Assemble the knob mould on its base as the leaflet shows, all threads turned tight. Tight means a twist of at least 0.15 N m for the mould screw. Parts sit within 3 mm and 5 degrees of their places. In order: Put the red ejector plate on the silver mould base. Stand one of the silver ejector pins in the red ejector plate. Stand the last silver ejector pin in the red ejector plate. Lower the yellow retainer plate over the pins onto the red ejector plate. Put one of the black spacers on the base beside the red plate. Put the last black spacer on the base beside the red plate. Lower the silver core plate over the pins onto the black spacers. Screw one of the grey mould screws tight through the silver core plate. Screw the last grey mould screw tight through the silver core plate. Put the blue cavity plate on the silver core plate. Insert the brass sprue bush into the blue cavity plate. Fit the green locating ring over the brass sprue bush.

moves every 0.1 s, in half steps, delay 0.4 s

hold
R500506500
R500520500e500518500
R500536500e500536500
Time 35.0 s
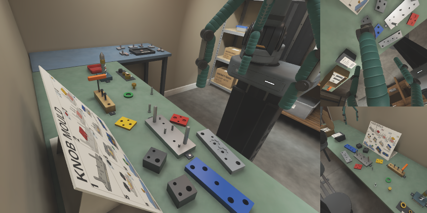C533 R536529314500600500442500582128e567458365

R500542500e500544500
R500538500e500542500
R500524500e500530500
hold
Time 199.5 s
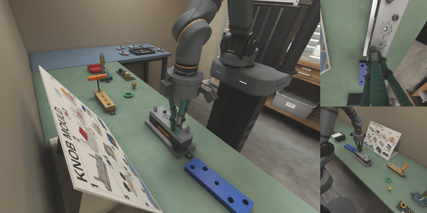C533 R519588356501600501508499600011e546471383

hold
hold
hold
R500500500500530500500
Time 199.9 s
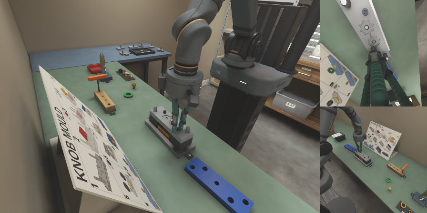C533 R519588356501600501551499586012e547471383

R500500500500558500500
R500500500500572500500
R500500500501568502500
R500500500501542502500
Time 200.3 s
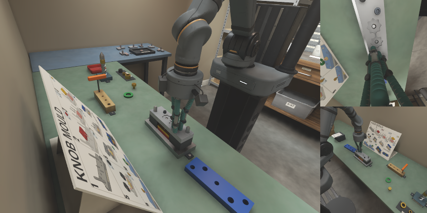C533 R519588356501600501540499592011e547471383

R500500500500516500500
hold
hold
R500500500500502500510
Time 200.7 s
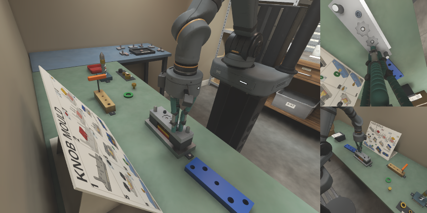C533 R519588356501600500576499565012e548471382

R500500500500500500509
hold
hold
hold
hold
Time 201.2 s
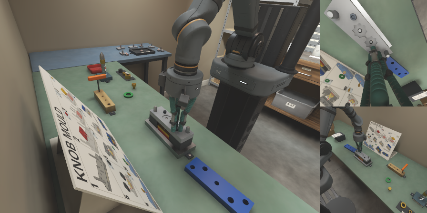C533 R519588356501600500580499560012e548471382

R500496498500500500540
R503472495500500500540
R512448486500500500540
R532442463500498500540
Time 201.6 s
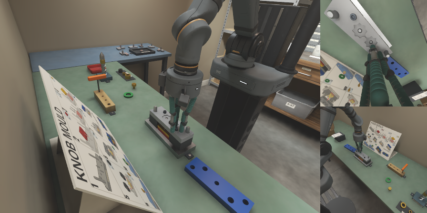C533 R519588356501600500580499560021e548471382

R551452436500496500540
R564472419502496500540
R569490412500496500540
R572506411500496500540
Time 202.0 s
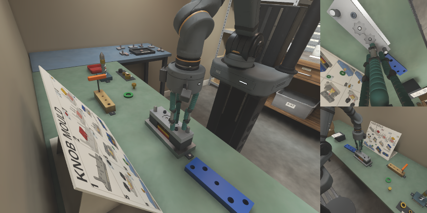C533 R520583355501600500580499560033e551469384

R569518414500496500500
R561540422498494501500
R551560435
R534572455498496500500
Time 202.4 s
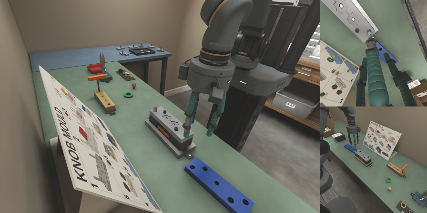C533 R532576339500600500578499562068e561468378

R519574472
R507566487
R503550497498498501500
R500528500
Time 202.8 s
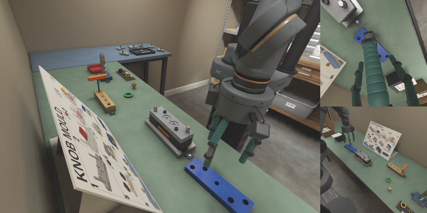C533 R546583323500600501576500565099e567475365

hold
R498500501498500500500
hold
hold
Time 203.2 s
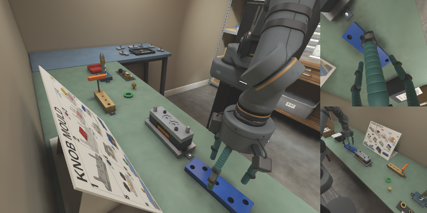C533 R549597319500600501575500566099e566482357

R502520500
R502538500
R502540500
R500530500
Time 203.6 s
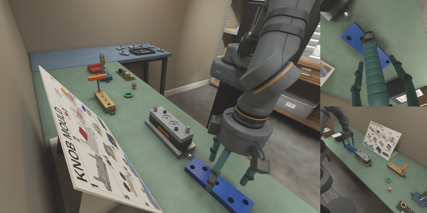C533 R549598319500600500575500566099e566483357

R500516500
hold
hold
R500500500500500500471
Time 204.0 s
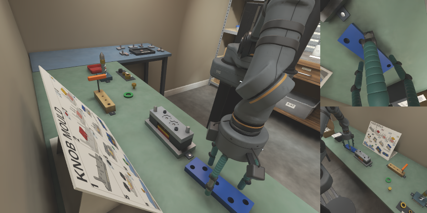C533 R549604319500600500575500566099e565486355

hold
hold
hold
hold
hold
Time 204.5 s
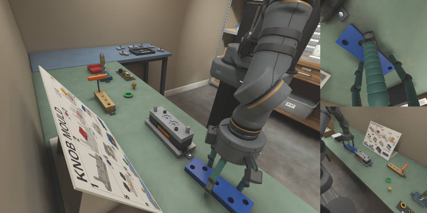C533 R549606319500600500575500566099e564487354

hold
hold
hold
hold
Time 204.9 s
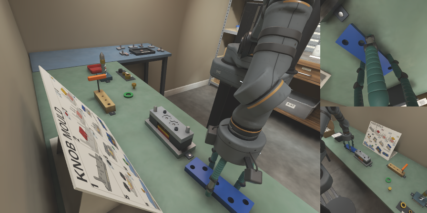C533 R549606319500600500575500566082e564487354

R500474500
R500446500
R498418500
R496402507500502500500
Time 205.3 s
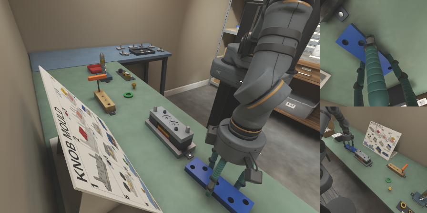C533 R549606319500600500575500566082e564487354

R484404523
R470416544500504500500
R459438566500506500500
R451458580500506500500
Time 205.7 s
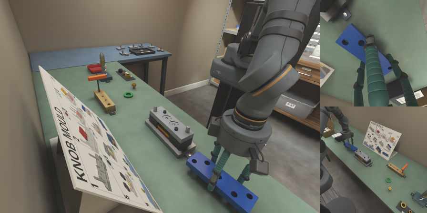C533 R549597319500600500575500566082e566482358

R447478588500504500500
R445488587500504500500
R445494589500506500500
R445496587502506500500
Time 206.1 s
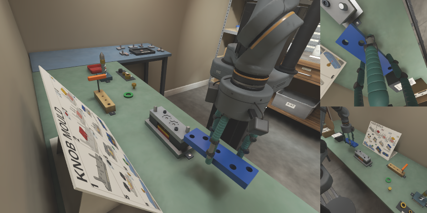C533 R543580328500600499577501564082e566471370

R446498585502506500500
R449498580
R455496573500504500500
R464498561
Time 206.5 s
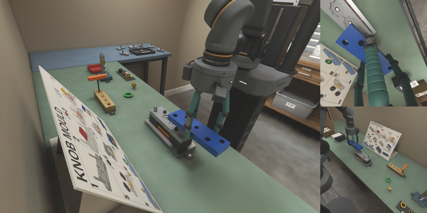C533 R532577346500600498579501561082e561466383

R475508543
R486518523502502500500
R493514511
hold
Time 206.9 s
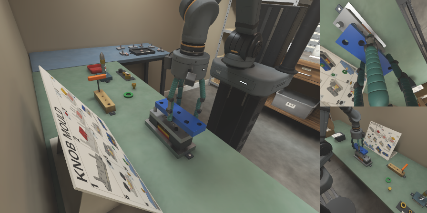C533 R521577363500600499581501559082e555464392

hold
R502496500498500501500
hold
hold
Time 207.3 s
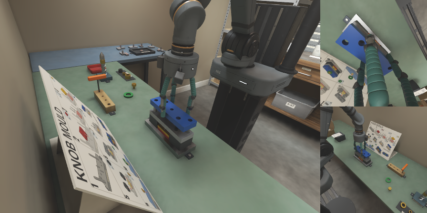C533 R517580370501600500582500557082e551465394

hold
R500498500502500500500
R500502500
R500504498502498500500
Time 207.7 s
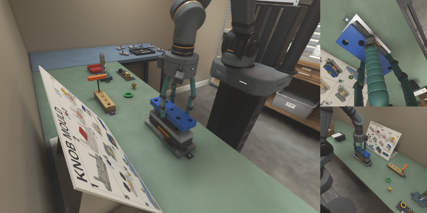C533 R517580370500600499582501557082e551465394

R500504500
R500504500
R500506502
R500506500
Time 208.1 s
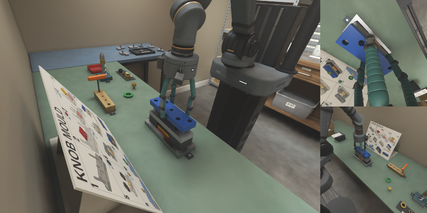C533 R517581370500600500582500558082e551465394

R500508500
R500508500
R500508500
R500508500
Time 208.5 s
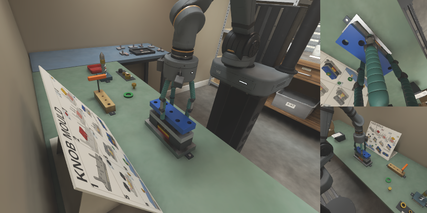C533 R517583370500600500581500558082e550466393

R500508500
R500508500
R500508500
R500508498
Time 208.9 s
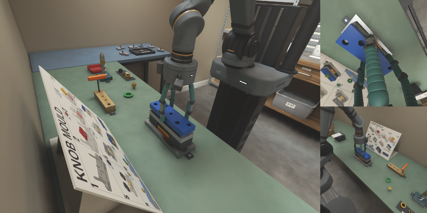C533 R517585370500600500582500558082e548466392

R500506500
R500504500
hold
R500498500500500500500
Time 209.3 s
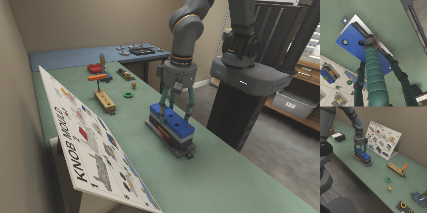C533 R517588370500600501582500558082e547467391

hold
hold
hold
hold
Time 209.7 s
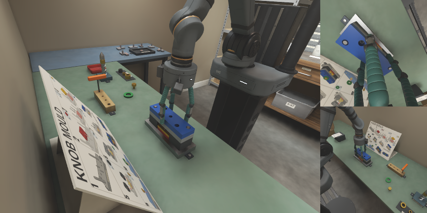C533 R517588370499600500582501558082e547468391

hold
R500500500500500498512
R500500498502500499500
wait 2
R500500502500500500460
R499482504500500500460
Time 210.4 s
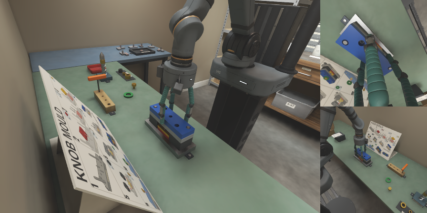C533 R517588370500600500582500558083e547468391

R496456507500500500460
R487442528500500500460
R471444557500500500490
R455460590500500500490
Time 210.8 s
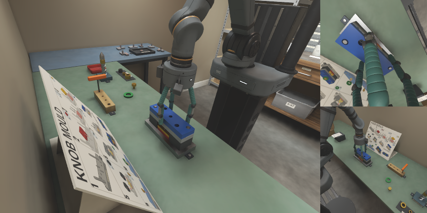C533 R517588370500600501582500558092e547468390

R446476608498500500467
R457496588
R477502542
R495502511
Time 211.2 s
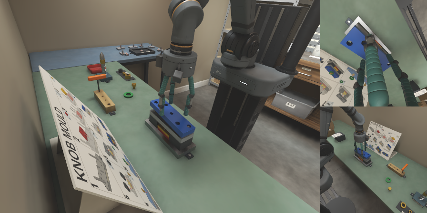C533 R514579374500600501582499558074e550464397

hold
R500500500502500500500
hold
R500500498
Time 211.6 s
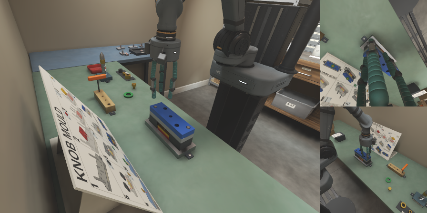C533 R505576392501600499582500558052e546462408

hold
R496490507
R489476518
R480480538
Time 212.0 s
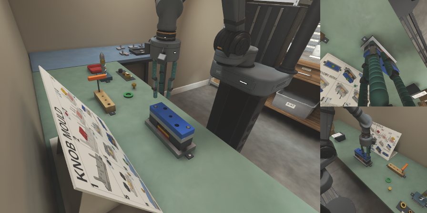C533 R505576392500600500582500558042e546462407

R467502564
R458520584
R454526594
R454526594
